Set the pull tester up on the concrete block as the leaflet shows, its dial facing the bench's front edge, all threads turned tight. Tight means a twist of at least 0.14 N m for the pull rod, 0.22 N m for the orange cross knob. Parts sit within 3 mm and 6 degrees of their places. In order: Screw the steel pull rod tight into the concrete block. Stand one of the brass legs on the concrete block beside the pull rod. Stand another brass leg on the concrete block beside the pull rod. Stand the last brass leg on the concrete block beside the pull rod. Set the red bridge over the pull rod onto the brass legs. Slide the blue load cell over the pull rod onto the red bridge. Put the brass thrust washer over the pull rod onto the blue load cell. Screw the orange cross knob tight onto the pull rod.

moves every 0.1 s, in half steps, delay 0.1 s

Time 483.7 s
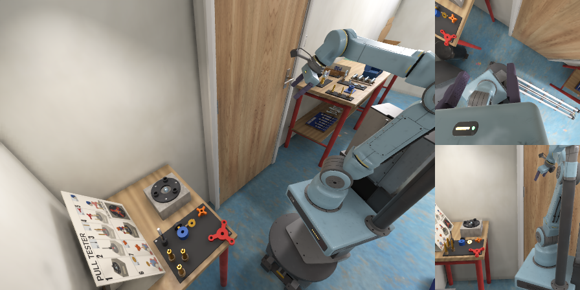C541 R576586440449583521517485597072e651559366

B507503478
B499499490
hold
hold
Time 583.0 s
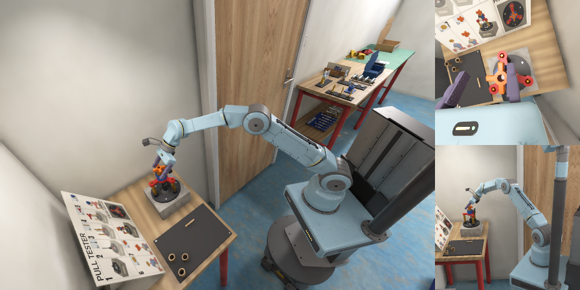C541 R430656397443571459442501581072e538597406

R550502489e535460515
R539502470500496500500
R523500473
hold
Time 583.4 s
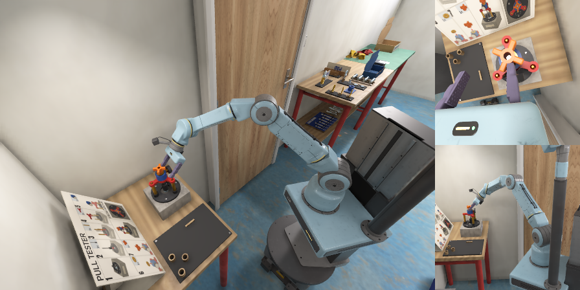C541 R440656395444571457439500580072e544591408

hold
hold
R494502476
R486502456500498500500
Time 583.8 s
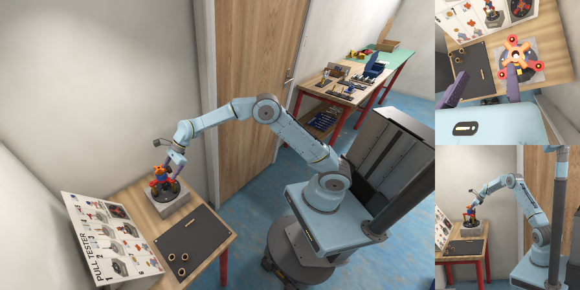C541 R440656394444571457439501580072e544591407

R468502455502496499500
R453504477500496500500
R449504502500496500500
R456502525500496500500
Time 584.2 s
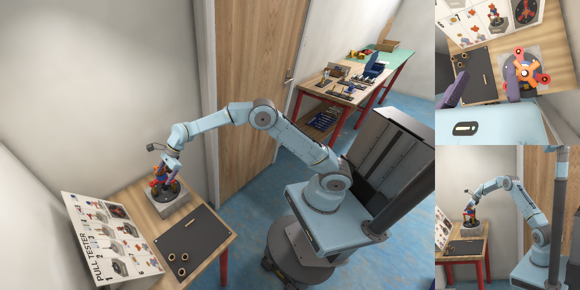C541 R432656387446571456437501578072e537598402

R475500543
R496502552500498500500
R522502547500496500500
R540502533500496500500
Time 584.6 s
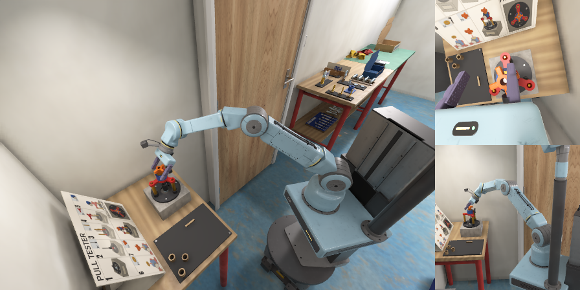C541 R428656394447571455436501577072e534603405

R550502509500496500500
R550502485
R534500462500496500500
R515500448
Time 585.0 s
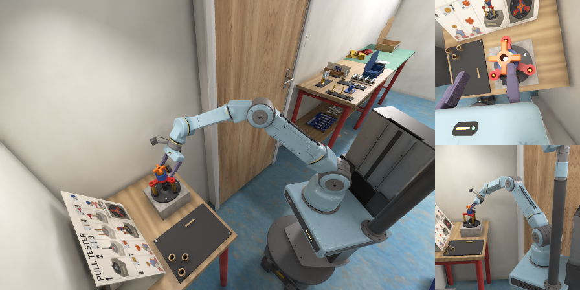C541 R439657396448571453434500575072e542593409

R487502449499496498500
R467504460
R452506484500496500500
R449504507500496500500
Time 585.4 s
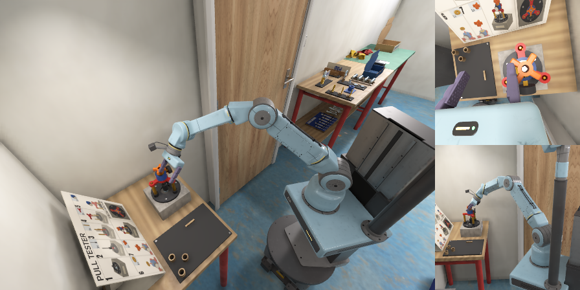C541 R435657387449571451432501573072e537598404

R461502532500496500500
R479500546
R503502553501498502500
R525502548500496500500
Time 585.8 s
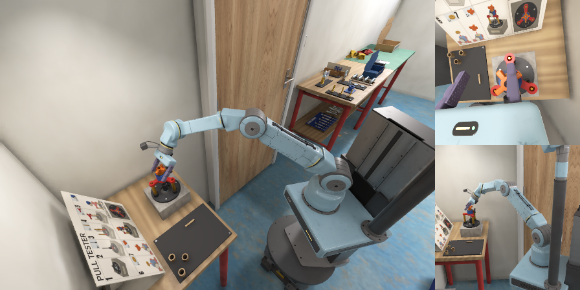C541 R428657393450571450430501571072e533605407

R543502529
R548502510500498500500e537454525
R533500501
R510500502
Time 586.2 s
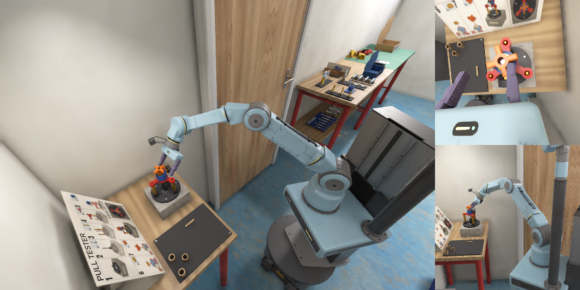C541 R436657398451571449428501570072e539598412

R494500507
R484500513
R474502516
R469504509502498499493
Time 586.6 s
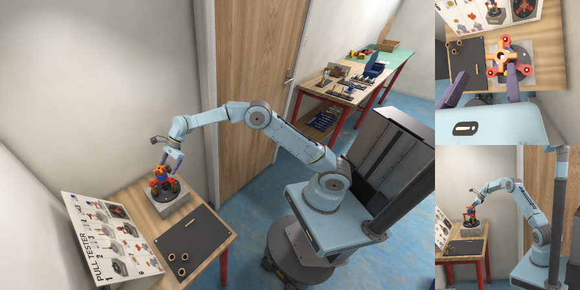C541 R435657401452571449428501569072e536603412

R466510497
R468516486
R476518484
R488506492
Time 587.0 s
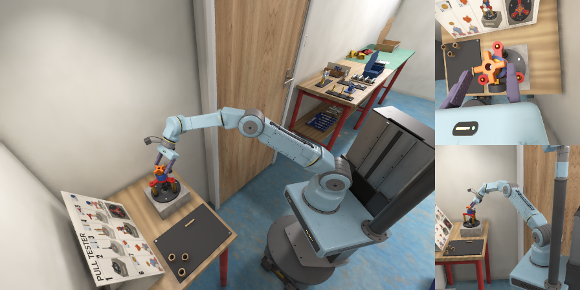C541 R427660399453572449427501569065e531611410

hold
hold
hold
hold
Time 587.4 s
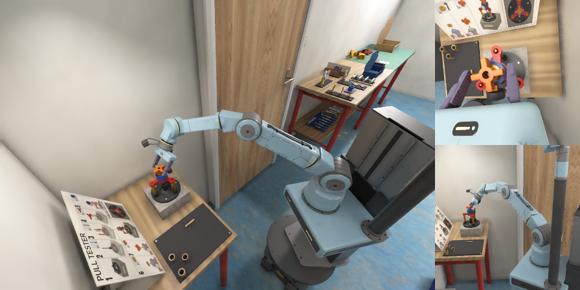C541 R427660399452572449427501569065e530612409

R501500497498494501493
R503498492499490503460
R502500495500494500460
R501498497500498500460
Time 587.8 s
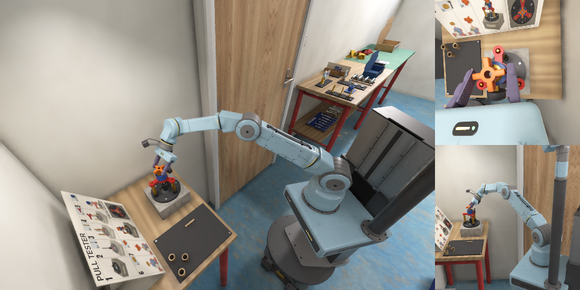C541 R427660398454571447424500565054e530613410

R499498503500500500490
R499498503500502500490
R499498503500508500490
R500498504500514500500
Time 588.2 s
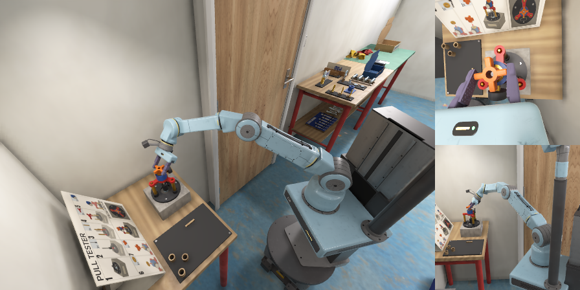C541 R428660398453571447425500567053e530611410

R502498506500524500500
R503498507500532500500
R503498507500534500500
R503498507500534500500
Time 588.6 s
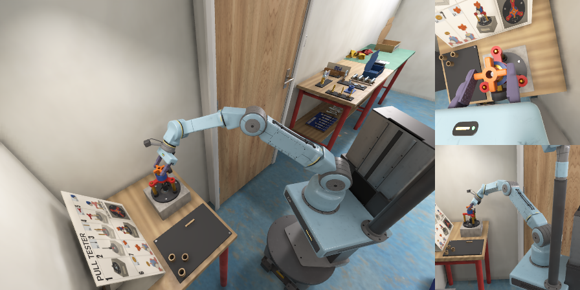C541 R428660399443571458441500580053e535602408

R505498507499536498500
R505498507499536498500
R505498507499536498500
R505498507499536498500
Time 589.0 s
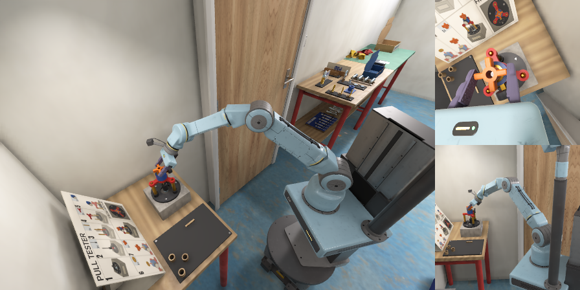C541 R430660400434571474463500593053e538595402

R507498506499536498500
R507498506499536498500
R507500506499536498500
R506500504499536498500
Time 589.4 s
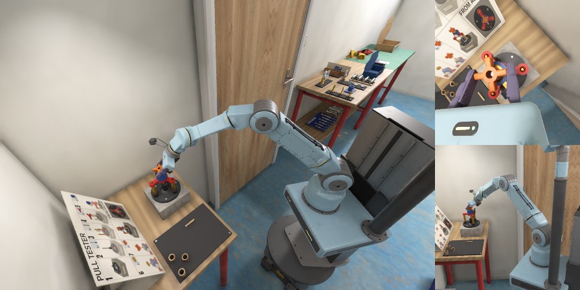C541 R431660401430571491488500599053e540590392

R508500503499536498500
R508500503499536498500
R508500503498536501500
R508500503498536501500
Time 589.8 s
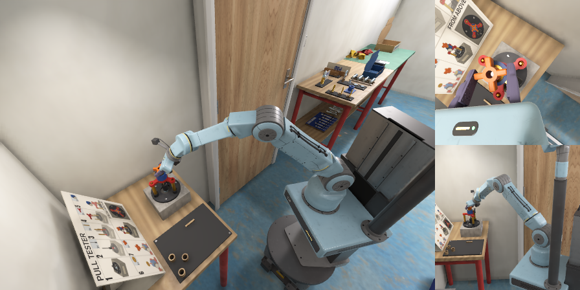C541 R433660402430571509513500599053e540589377

R505500502498530501500
R505498502498522501500
hold
R501498502
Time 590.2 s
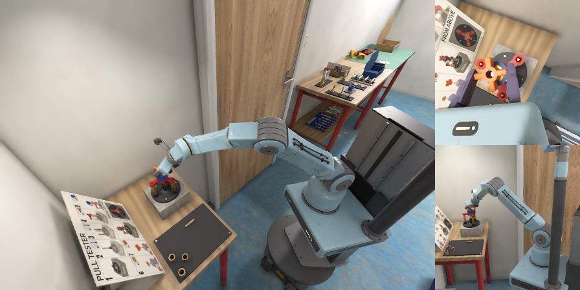C541 R434660402432571519527500596053e540592367

hold
R501498502498504501500
hold
R501498502498504501510
R499498503498504501504
R498500501500504500509
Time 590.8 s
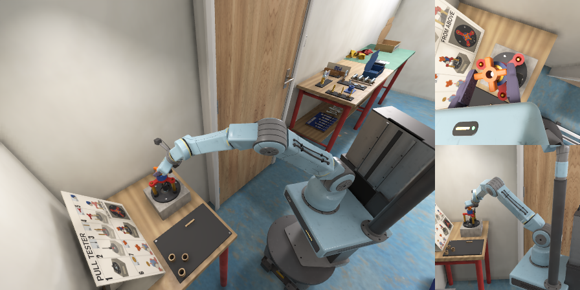C541 R434659403432571520528500596058e540592367

Re496510486
hold
hold
hold
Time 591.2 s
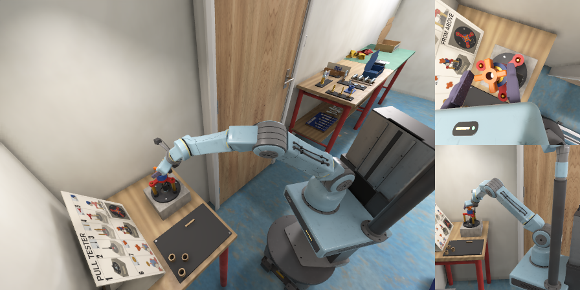C541 R434659402433571521529500596063e539593365

hold
R503498503
R504494505
R508476503
R513460499500500500503
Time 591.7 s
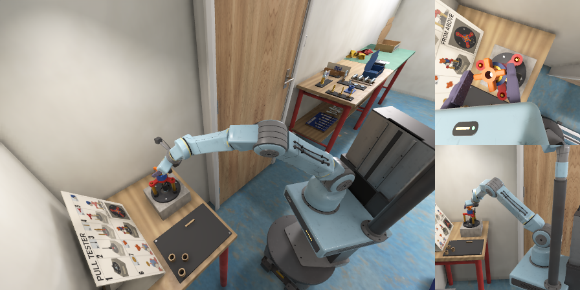C541 R435657403433571521529500596063e540591365

R525442492
R538430486500500500504
R552432480
R557446480
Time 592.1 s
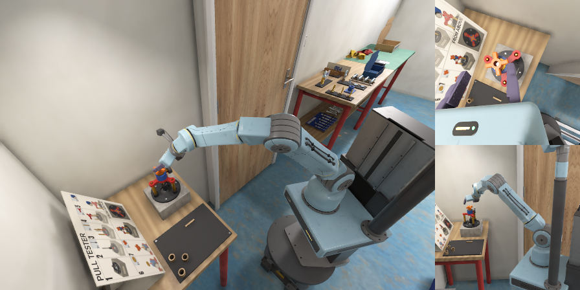C541 R443643400432571521529500596070e550582361

R548462484
R530476489
R515488494e514492487
R508494499e503500488
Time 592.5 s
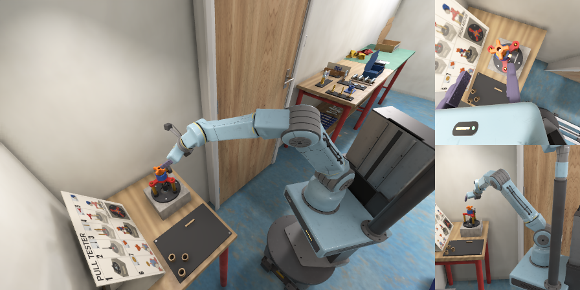C541 R450637397432571521529500596070e557577358

Re501502491
hold
hold
hold
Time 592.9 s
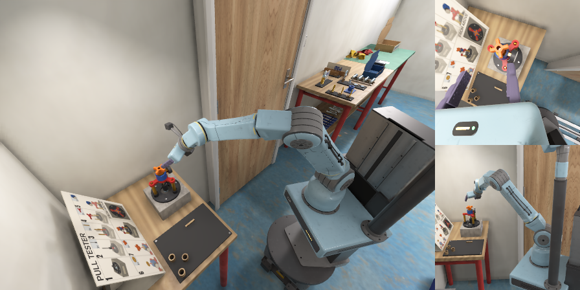C541 R451637397432571521529500596070e557577357

hold
hold
hold
hold
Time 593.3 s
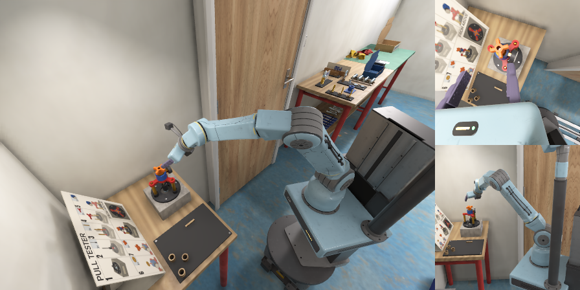C541 R451637397432571521529500596070e557577357

hold
hold
hold
hold
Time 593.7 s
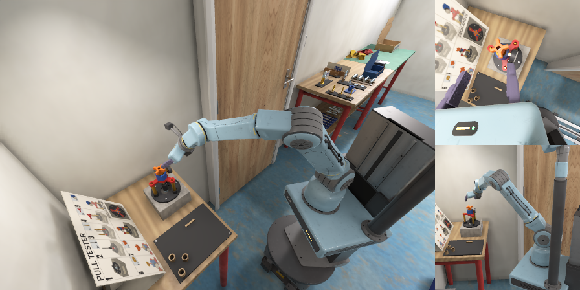C541 R451637397432571521529500596070e557577357

done
